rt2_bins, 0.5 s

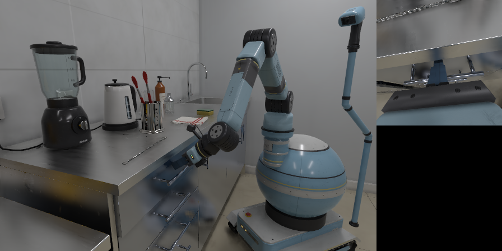R 887 271 65, 58 -57 -58, -70 -71 0, 0. Camera 1121 1034 407, -34 -91 -23, -93 36 -2

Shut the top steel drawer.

0 133 123 129 128 128 128 252
